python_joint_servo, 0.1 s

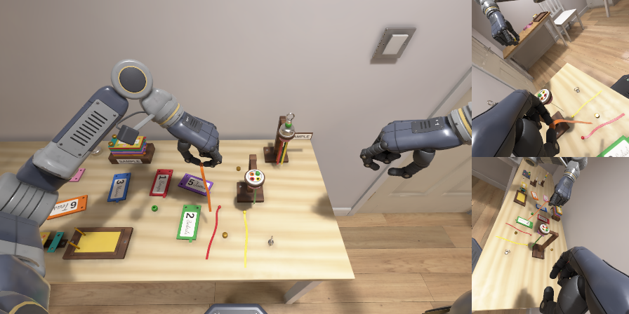R joints 84 82 -64 103 114 -90 -42, 380 -300 295, 0 1 -100, 42 91 1, 6, tips 18 32 106, 18 62 108, 7 43 74, -10 40 66, -21 39 60. L joints 36 70 -62 91 97 -92 -47, 439 78 242, 0 0 -100, 16 99 0, 0, tips 17 -34 106, 19 -55 109, 7 -44 67, -10 -42 60, -22 -40 54. Torso joints 559. Base. Head 0 49. Camera 111 -1 657, 65 0 -76, 0 -100 0
right.servo_j([1.466, 1.423, -1.124, 1.803, 1.995, -1.572, -0.734])
right.gripper.move(0.006)
right.move_thumb(0.018, 0.032, 0.106)
right.move_index(0.018, 0.062, 0.108)
right.move_middle(0.007, 0.043, 0.074)
right.move_ring(-0.010, 0.040, 0.066)
right.move_little(-0.021, 0.039, 0.060)
left.servo_j([0.627, 1.224, -1.081, 1.595, 1.696, -1.614, -0.813])
left.gripper.move(0.000)
left.move_thumb(0.017, -0.034, 0.106)
left.move_index(0.019, -0.055, 0.109)
left.move_middle(0.007, -0.044, 0.067)
left.move_ring(-0.010, -0.042, 0.060)
left.move_little(-0.022, -0.040, 0.054)
torso.move(0.559)
base.move(0.000, 0.000, 0.000)
head.move(0.000, 0.861)

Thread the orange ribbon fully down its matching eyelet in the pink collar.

right.servo_j([1.466, 1.424, -1.122, 1.802, 1.996, -1.573, -0.733])
left.servo_j([0.596, 1.332, -1.006, 1.577, 1.764, -1.654, -0.711])
left.move_thumb(0.017, -0.036, 0.105)
left.move_index(0.020, -0.051, 0.106)
left.move_ring(-0.010, -0.042, 0.059)
left.move_little(-0.021, -0.040, 0.054)
